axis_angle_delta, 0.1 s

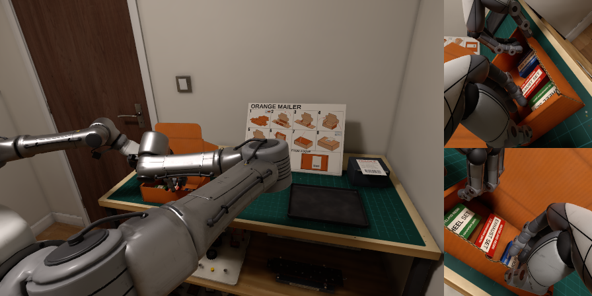R 637 -20 936, 1 0 -100, 100 5 1, 18, tips 16 33 134, 25 68 135, 6 67 135, -11 68 131. L 686 123 944, 31 2 -95, -9 100 -1, 27, tips 15 -28 134, 25 -72 135, 6 -71 135, -11 -72 131. Base. Camera -43 -444 1419, 86 30 -41, 29 -95 -7

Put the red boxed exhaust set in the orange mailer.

right position: 0.0 0.0 -1.5; rotation: 0.11 -0.98 0.17 0.1; gripper: 1.8; thumb: 0.0 0.0 0.0; index: 0.0 0.0 0.0; middle: 0.0 0.0 0.0; ring: 0.0 0.0 0.0
left position: 0.1 0.0 -2.1; rotation: -0.13 -0.97 -0.21 0.1; gripper: 0.7; thumb: 0.1 -1.7 -0.4; index: -0.1 0.9 -0.2; middle: 0.0 0.4 -0.1; ring: 0.0 0.0 0.0
base: 0.0 0.0 0.0
